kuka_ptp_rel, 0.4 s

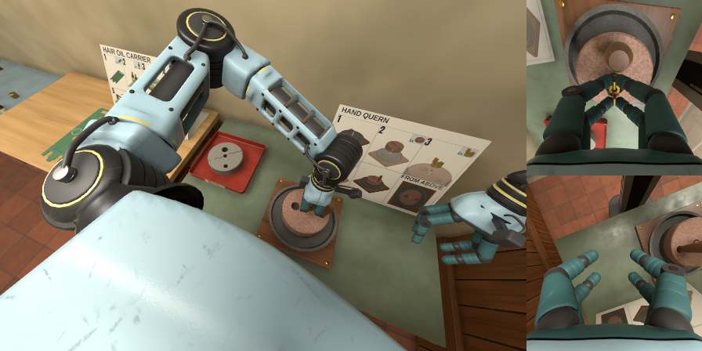R joints 101 52 -103 105 -64 98 147, 376 -206 251, -42 4 -91, 8 100 1, 41, tips 19 -29 131, 19 29 131, -19 29 131, -19 -28 131. L joints 100 26 -112 121 -92 70 -67, 343 46 157, 0 0 -100, -94 -34 0, 0, tips 19 7 130, 19 -8 131, -19 -7 130, -19 8 130. Torso joints 741. Base. Head 37 60. Camera 107 40 645, 40 31 -86, 60 -80 0

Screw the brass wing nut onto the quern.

L: PTP_REL {A1 -0.36, A2 -1.46, A3 -0.85, A4 -0.65, A5 -1.06, A6 0.49, A7 0.57}
